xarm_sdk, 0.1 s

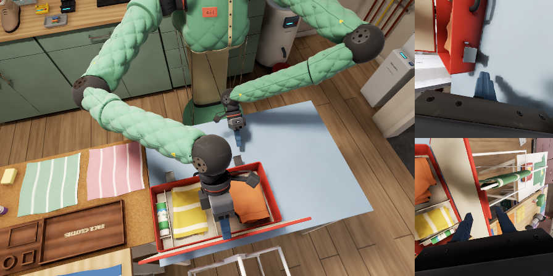R 1029 -217 1207, 57 0 -82, 82 0 57, 51. L 660 -36 880, 79 0 -61, -61 0 -79, 0. Base. Camera 1119 -261 1836, -48 9 -87, 23 97 -3
right.set_servo_cartesian([1029.5, -216.9, 1206.6, 145.0, -0.1, 90.3])
right.set_gripper_position(394)
left.set_servo_cartesian([660.4, -35.6, 880.3, -127.8, 0.0, -90.0])
left.set_gripper_position(0)
base.move(0.0, 0.0, 0.0)

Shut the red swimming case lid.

right.set_servo_cartesian([1039.7, -216.7, 1191.5, 145.1, -0.1, 90.3])
right.set_gripper_position(348)
left.set_servo_cartesian([660.3, -35.7, 880.2, -127.9, 0.0, -90.0])
